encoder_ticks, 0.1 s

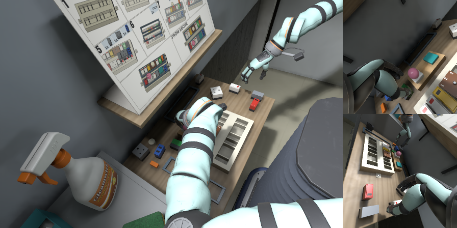R joints 30 73 -51 128 63 -50 34, 372 -206 120, 0 0 -100, 71 71 0, 50, tips 13 8 105, 17 71 105, 4 71 106. L joints 61 51 -76 108 53 -70 95, 488 119 113, -3 -6 -100, -99 17 2, 36, tips 12 -15 105, 18 -63 106, 4 -64 106. Torso joints 291. Base. Camera 269 408 671, 43 -44 -79, -82 -56 -14
2392,2878,1464,3502,2764,1474,2438,50,13,8,105,17,71,105,4,71,106,2747,2629,1185,3278,2657,1247,3131,36,12,-15,105,18,-63,106,4,-64,106,291,0,0,2048

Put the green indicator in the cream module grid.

2392,2877,1464,3502,2764,1474,2438,50,13,8,105,17,71,105,4,71,106,2703,2654,1227,3243,2625,1307,3187,51,12,-7,104,18,-72,105,4,-71,106,291,0,0,2048
